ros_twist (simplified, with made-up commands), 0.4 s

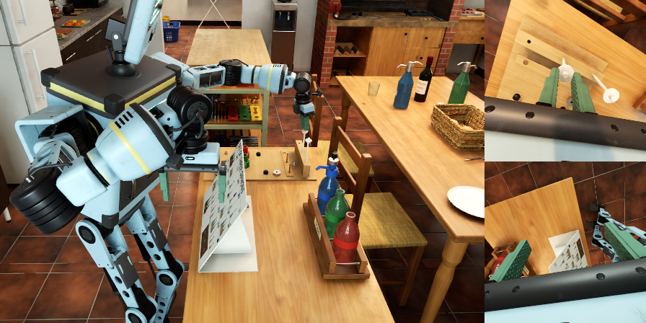R 421 -298 444, 0 -1 -100, -94 -34 0, 110. L 456 668 201, 13 9 -99, 62 -78 1, 20. Base. Camera 771 -914 941, -31 81 -50, 93 37 2

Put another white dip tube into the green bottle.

right_twist: {linear: {x: 0.000, y: 0.000, z: 0.000}, angular: {x: 0.00, y: 0.00, z: 0.00}}
right_gripper: {position: 0.110}
left_twist: {linear: {x: 0.000, y: -0.001, z: -0.016}, angular: {x: -0.01, y: -0.01, z: 0.00}}
left_gripper: {position: 0.020}
cmd_vel: {linear: {x: 0.000, y: 0.000}, angular: {z: 0.000}}
